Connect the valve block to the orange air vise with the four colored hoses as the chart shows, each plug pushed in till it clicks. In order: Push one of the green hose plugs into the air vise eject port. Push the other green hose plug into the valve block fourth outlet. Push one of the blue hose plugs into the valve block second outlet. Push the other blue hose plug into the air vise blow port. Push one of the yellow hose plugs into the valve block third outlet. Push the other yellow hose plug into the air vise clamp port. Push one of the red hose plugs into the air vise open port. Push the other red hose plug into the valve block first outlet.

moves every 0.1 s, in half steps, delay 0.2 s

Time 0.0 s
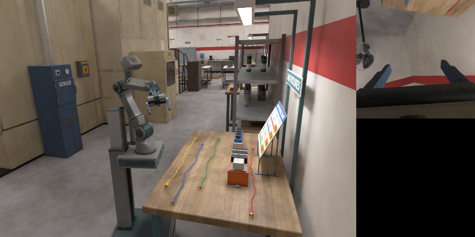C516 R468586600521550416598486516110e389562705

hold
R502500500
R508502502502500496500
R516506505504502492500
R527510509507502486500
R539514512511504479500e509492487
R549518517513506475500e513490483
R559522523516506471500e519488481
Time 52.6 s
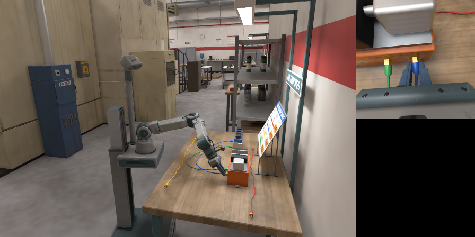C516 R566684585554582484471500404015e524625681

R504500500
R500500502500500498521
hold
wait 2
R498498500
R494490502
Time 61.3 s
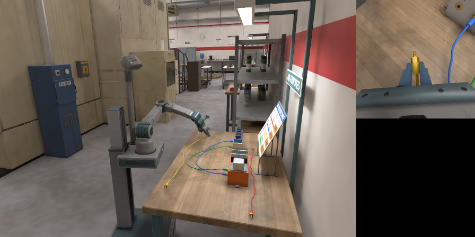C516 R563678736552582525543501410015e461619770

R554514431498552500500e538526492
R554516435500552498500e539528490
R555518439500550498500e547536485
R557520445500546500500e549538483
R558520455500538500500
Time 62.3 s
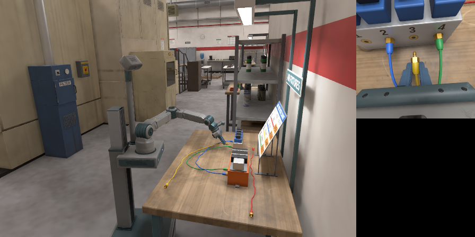C516 R592685708556581484472500404015e483632762

hold
hold
R508496498
R518494495
R520496493
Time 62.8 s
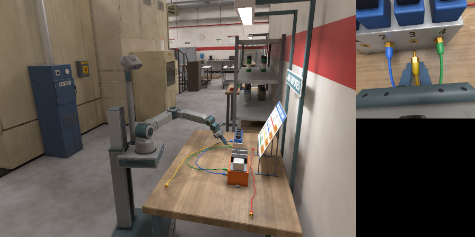C516 R594685708556581484472500404015e484632762

R520498493
R518498495e517510489
R516500495
R516500495
R514498495
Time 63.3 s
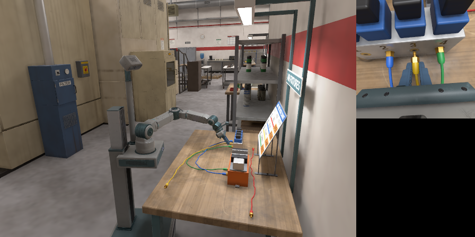C516 R599685707556581484472500404015e488633759

R510500497
hold
hold
R516500495
R524500493
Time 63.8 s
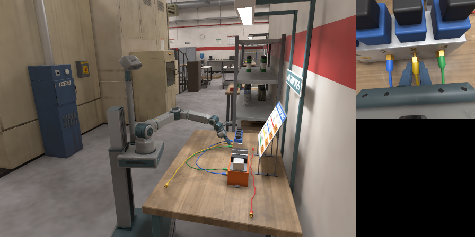C516 R599684706556581484472500404015e489633758

R526500493
R530502492
hold
R520502493500500496500
R512502495
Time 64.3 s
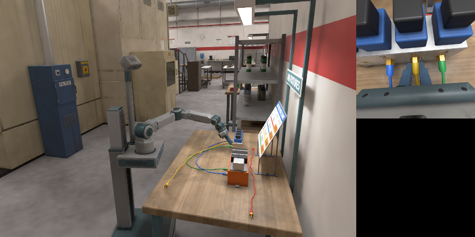C516 R602684705554582484472500404015e492633755

R506502498
R504502498
hold
R506502498
hold
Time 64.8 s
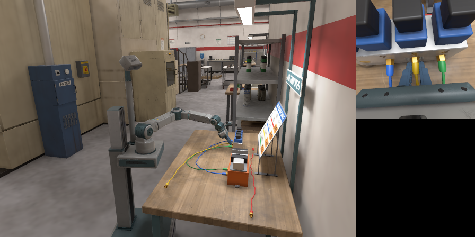C516 R602684705555582484472500404015e492632756

R504502498
R502502498
R498502498500500498521
hold
R498500500
hold
R498498502
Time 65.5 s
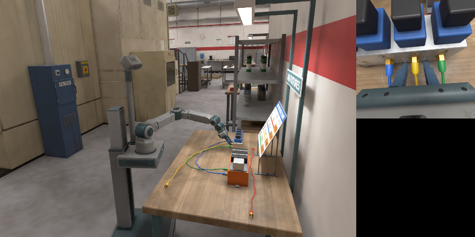C516 R602685705556581484472501404036e491632756

R494490502
R484478499
R457462486e473480518
R430454468
R413460445500508500500
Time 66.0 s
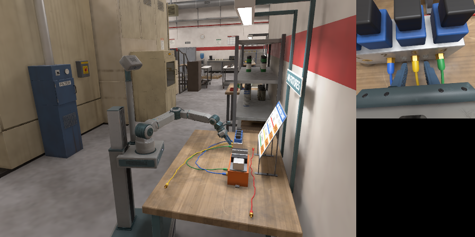C516 R597680705556581484472501404036e488630758

R408474427500516500500
R409484419498524502500e473484514
R409488413498530502500e481496511
R411492409500532502500e492498504
R411494407500534502500e498496500
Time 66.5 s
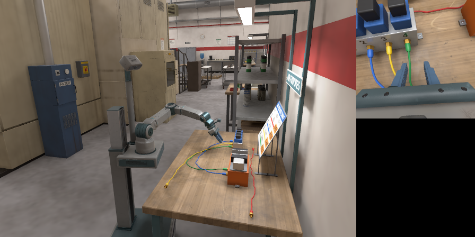C516 R575673688553581477459500409036e479623763

R413498407500534502500e504496498
R413498407500534500500e512496491
R413500405498534500500e519496485
R415500405498534502500e527500482
R417500407500534502500e535496476
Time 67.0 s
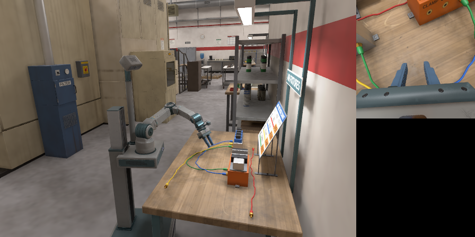C516 R548672661542582461431501428036e481621761

R417504407500532500500e542496468
R415504405500532500500e548498463
R415504405500534500500e553498453
R417506407500534502500e559496443
R419506406500532502500e562496434
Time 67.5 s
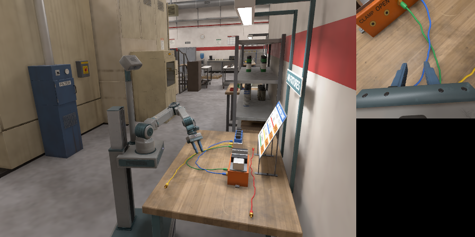C516 R527673637530582451414501449036e493620751

R419508404500532500500e564494424
R417510405500534500500e563496414
R417512407500534502500e563504404
R419514406500532500500e560508396
R421516406500532500500
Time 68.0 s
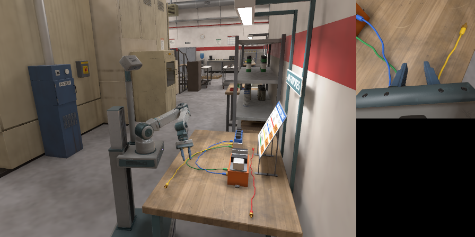C516 R502676609511582444402500482036e510619729

R421520406500534500500
R423526410500532500500e537516380
R427532414498532502500e532534388
R444542431498526502500e521536407
R463548452500518500500e514534433
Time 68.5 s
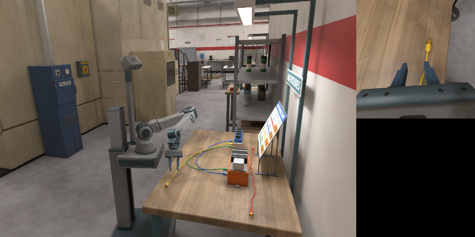C516 R481682584493582444401500513036e522622696

R481536477
R494522494
R500508500
R500502500500502500500
hold
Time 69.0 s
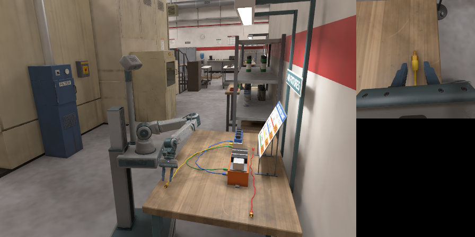C516 R476690577488582444402500521036e524628686

hold
hold
R502504498500502500500
R502506494500504500500
R502508492500504500500
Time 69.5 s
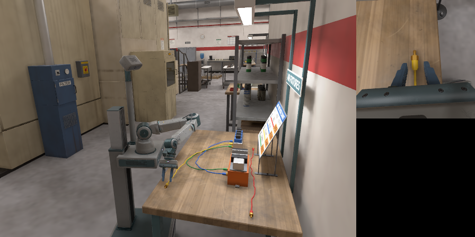C516 R476691577488582445402500522036e524628686

R500508492500504500500
R500508494500506500500
R500508496
R500510498
R500512500
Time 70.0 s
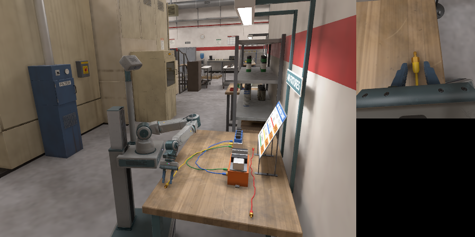C516 R476693575485582445404500526036e525629685

R500512500e502512500
R500510500e502514500
R500510500
R500508500
R500500500
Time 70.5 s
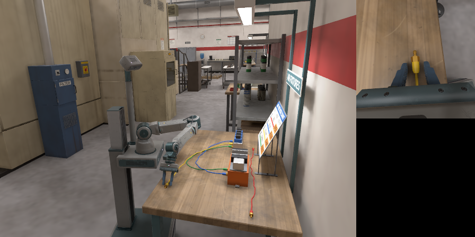C516 R476696575485582445404500526036e525632684

hold
hold
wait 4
R500498500
hold
hold
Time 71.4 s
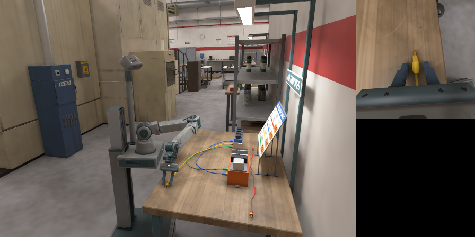C516 R476695575485582445404500526036e525631684

hold
R500500498
R500500496500500500464
hold
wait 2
R500498500
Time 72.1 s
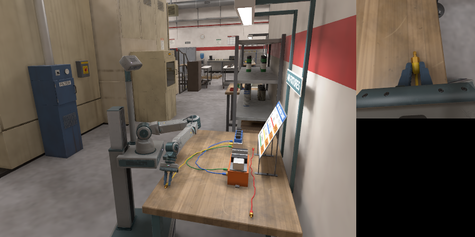C516 R476695575485582445403500526015e525631684

R504490500
R514476501
R539456514500492500500e494474534
R564442530500482500500e489466561
R581444550498468500500e483462581
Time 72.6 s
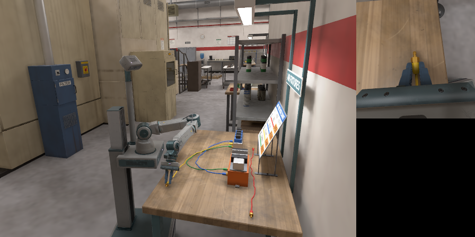C516 R482688577488583445402500522015e524627688

R592458563500454500500e477460589
R596470571500444500500e473466588
R598480575500442500500e471474584
R601486578500442500500e470482576
R601492578502442500500e472484566
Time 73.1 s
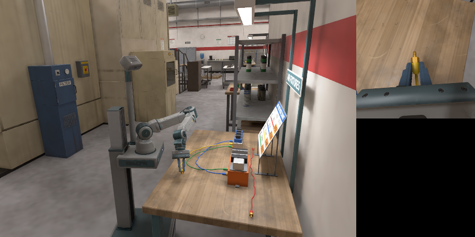C516 R505679593511582444402500481015e518618711

R599498579502442500500e473486554
R599502579502442498500e475488546
R601506578500442498500e478492537
R603508578500442500500e483498527
R602512576502442500500e491502517
